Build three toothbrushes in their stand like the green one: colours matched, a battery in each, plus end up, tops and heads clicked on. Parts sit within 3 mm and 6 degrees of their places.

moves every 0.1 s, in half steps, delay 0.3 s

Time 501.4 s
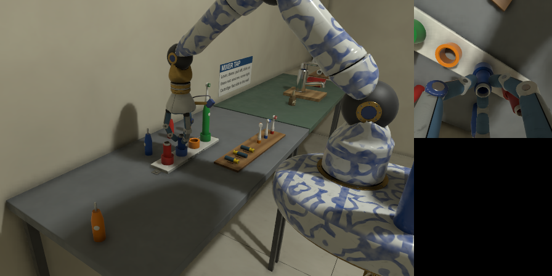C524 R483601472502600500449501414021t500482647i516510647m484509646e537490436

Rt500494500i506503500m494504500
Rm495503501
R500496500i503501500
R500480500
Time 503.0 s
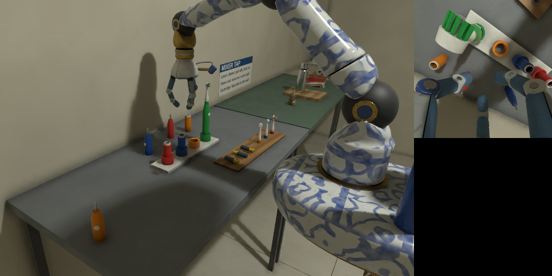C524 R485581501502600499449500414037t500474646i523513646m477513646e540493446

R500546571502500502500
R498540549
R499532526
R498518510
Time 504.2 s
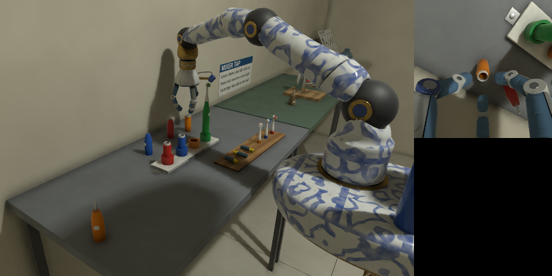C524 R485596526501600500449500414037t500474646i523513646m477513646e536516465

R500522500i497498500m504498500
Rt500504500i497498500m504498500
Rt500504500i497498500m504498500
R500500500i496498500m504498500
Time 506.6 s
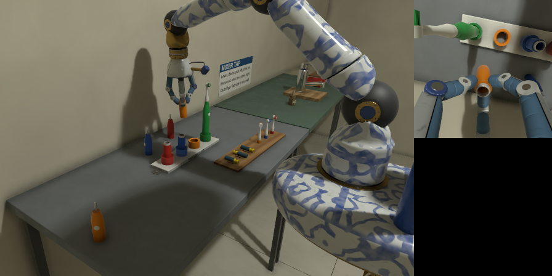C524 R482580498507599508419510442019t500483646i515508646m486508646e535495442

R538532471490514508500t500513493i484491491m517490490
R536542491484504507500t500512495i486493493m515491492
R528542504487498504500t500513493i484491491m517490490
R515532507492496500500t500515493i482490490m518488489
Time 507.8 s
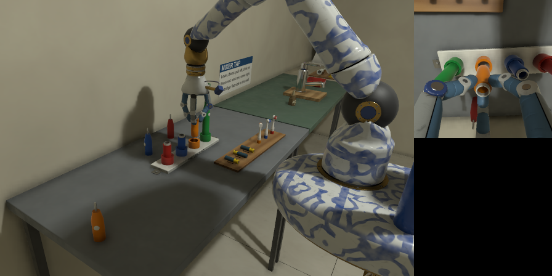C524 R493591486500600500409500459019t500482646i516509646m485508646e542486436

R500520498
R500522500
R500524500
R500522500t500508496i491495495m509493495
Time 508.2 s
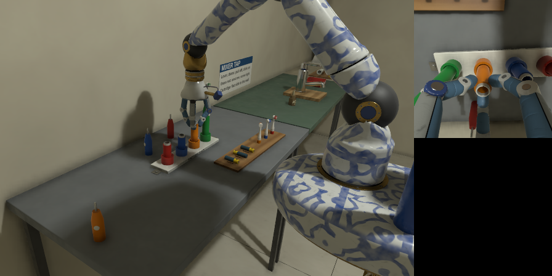C524 R493596486501600500409501459019t500482646i516509646m485508646e540488437

R500514500t500503499i497498499m503498499
R500508500t500499500i501500500m499500500
Rt500499500i501501500m499501500
Rt500498500i501501500m499501500
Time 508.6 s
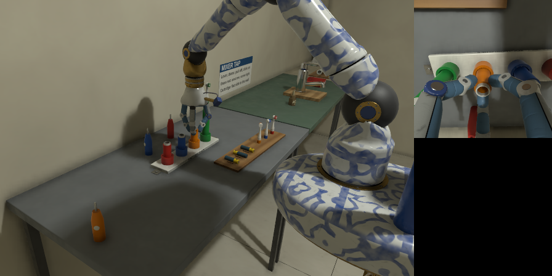C524 R493600486501600500409501459019t500482646i516509646m485508646e538490438

Rt500498500i502501500m498501500
Rt500494500i505503500m494504500
Rt500494500i505503500m494504500
Rm495503500
R500496500i503502500
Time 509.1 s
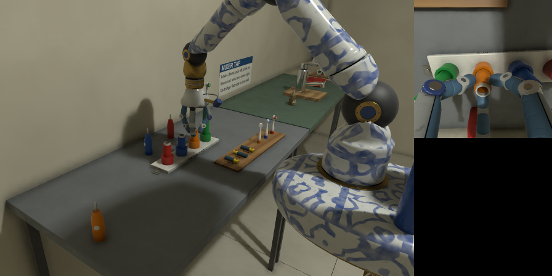C524 R493601486501600500409501459024t500479646i518510646m483510647e538490439

R500480500
R502464498m499500500
R511462496500496500500
R522468494500490500500
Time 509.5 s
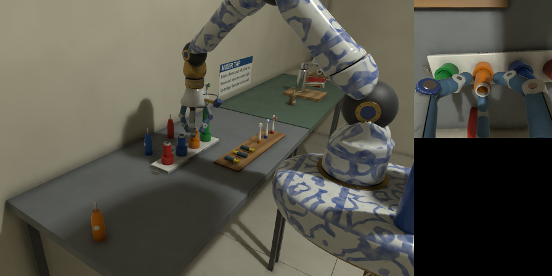C524 R493601486501600500409501459036t500474646i522513646m478513647e538490439

R536466491500486500500
R546460487500482500500
R544462486498484500500
R535472491498488500500
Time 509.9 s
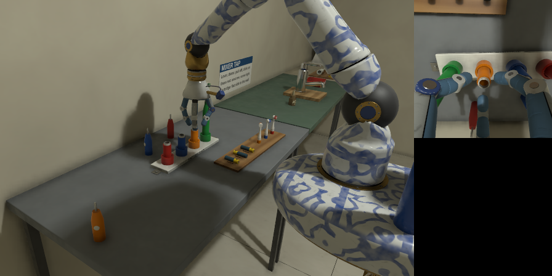C524 R495594485501600501410501456038t500473646i524513646m477513647e542486437

R519486496500492498500
R506494499
hold
hold
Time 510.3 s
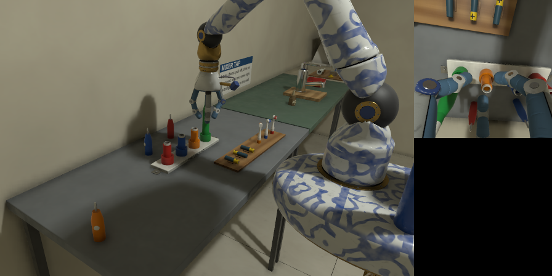C524 R504586483500600500416500446038t500473646i524513646m477513647e551479434

Rt500499501i500500501
Rt500492503i507504503m493504502
Rt500476505i522513505m478513505
Rt500458503i537522503m462522503
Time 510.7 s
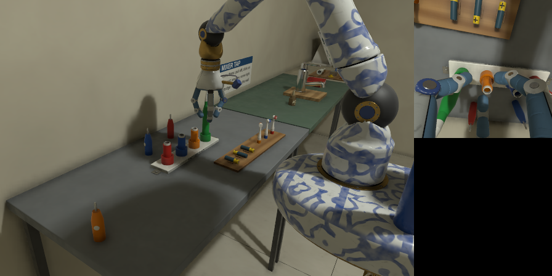C524 R505586483501600501417501445038t500473646i524513646m477513647e552479433

Rt500458499i540523498m460523498
Rt500467495i528516495m471517495
hold
hold
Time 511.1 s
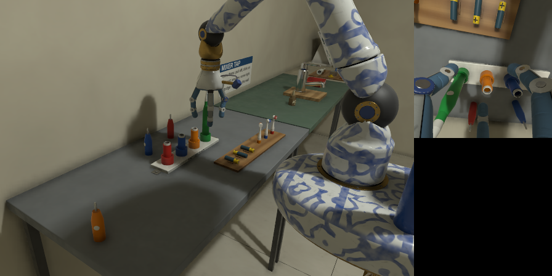C524 R504586483501600501416501445100t500442652i550529652m450529652e552479433

Rt500498499
hold
R502500500t500506500i498499500m502499500
R512506500500498500500t500512500i493496500m507496500
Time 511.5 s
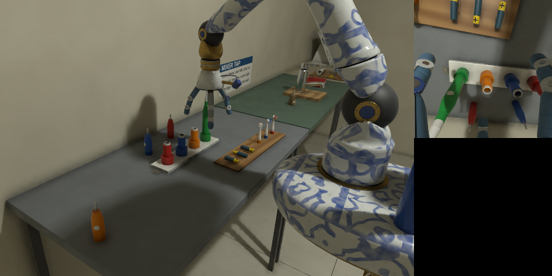C524 R504586483501600501416501445142t500418647i570540647m429541647e552479433

R527514499498494500500t500512500i490494500m510494500
R543524498498490500500t500510499i491495499m509495499
R557530501500486500500t500506499i491495499m509495499e514492501
R571538500500480500500t500505500i491495500m509495500
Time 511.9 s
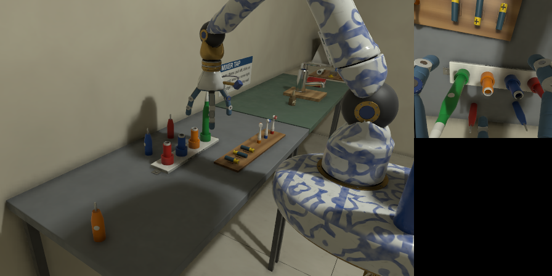C524 R506587483501600501417501444135t500426647i566538647m434538647e552479433

R580546498500476500500t500505500i490494500m510494500
R584550497500474502500t500505500i489494500m510494500
R582550496500474500500t500507500i490494500m510494500
R570548498500478500500t500507500i490494500m510494500
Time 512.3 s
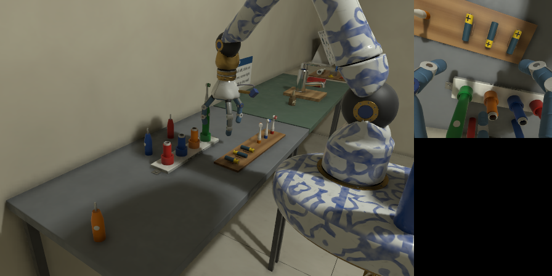C524 R519594482501600500425501434112t500435646i554531647m445532647e555477434

R555544499500482500500t500508500i490494497m510494498
R537536499500488500500t500508500i490494493m510494494
R521528498500492500500t500509500i490494490m510494491
R508516500t500509500i489494489m511494488
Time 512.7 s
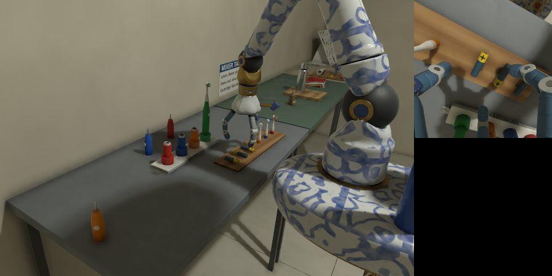C524 R535605482500600500437500422088t500443646i542524647m457525647e560477439

R502504500500498498500t500511495i490494492m511494491
R500500500t500512491i490495496m510494495
R500500500500500500500t500512488
Rt500512490
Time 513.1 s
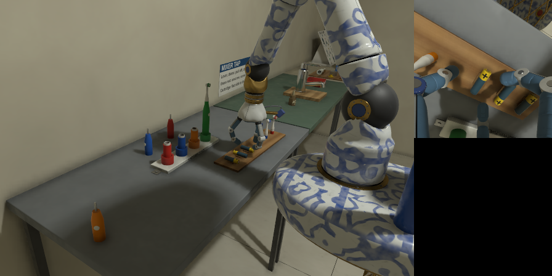C524 R539610482500600500442500419059t500454646i529516635m471517636e561479443

Rt500509495i498499500m502499500
Rt500507498
Rt500505500
Rt500494503i498498499m503498499
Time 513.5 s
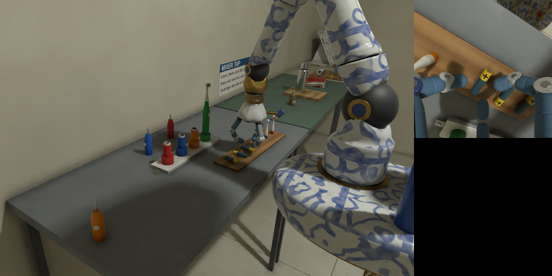C524 R539610482500600500442500419037t500470633i521512633m479512633e560479443

Rt500496501i500499500m501500500
R499506496t500503499
R500516492500502500500i501501500
R499520494m499500500
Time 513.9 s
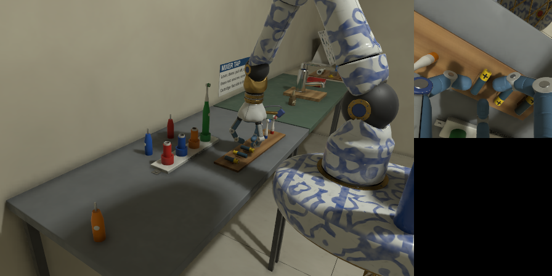C524 R539610482500600500442500419033t500472634i520511633m480511633e560479443

R498520498
R500518500
R500516500
R500510500
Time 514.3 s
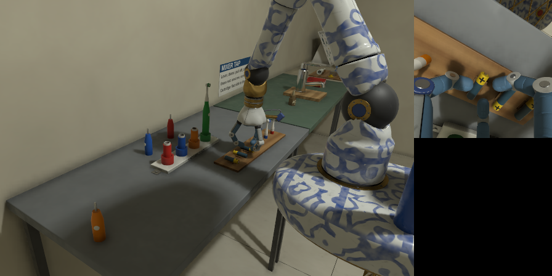C524 R539613480500600500441500419031t500476633i520512633m480512633e559480444

hold
hold
Rt500503500i497498500m504498500
Rt500504500i496497500
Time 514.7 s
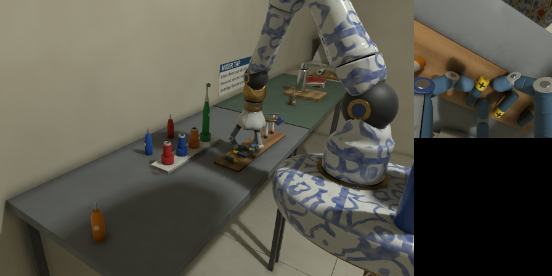C524 R539616480500600500441500419031t500477633i520512633m480511633e557482446

Rt500504500i496497500m505498500
Rt500504500i496497500m505498500
Rt500504500i495498500m504497500
Ri495498500m504497500
Rt500499500i495498500m504497500
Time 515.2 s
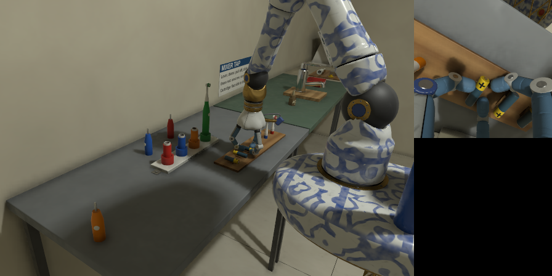C524 R539616480500600500441500419023t500480633i517510633m483510633e557482446

Ri495497499m505497499
Ri495496499m505496499
Ri496496499m505497499
Ri496497500m505497500
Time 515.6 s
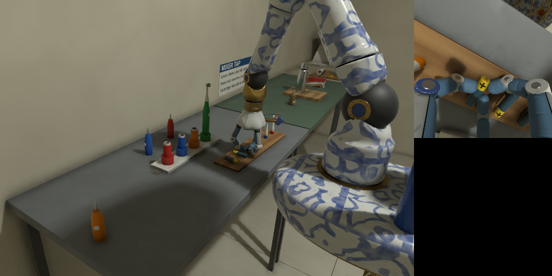C524 R539616480500600500441500419016t500482633i513508633m487508634e557482446

Ri496497499m505497499
Ri495496499m505496499
Rt500504498i498498497m502497497
Rt500506497i496496495m504496495
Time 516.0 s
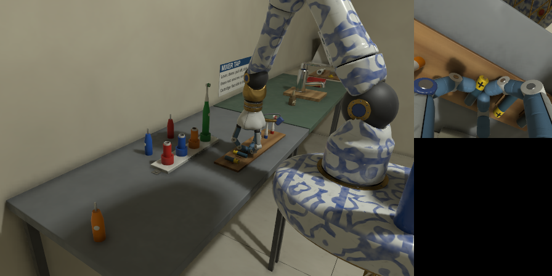C524 R539616480500600500441500419011t500480633i508506633m492506633e557482446

hold
hold
hold
R500482498498502502500
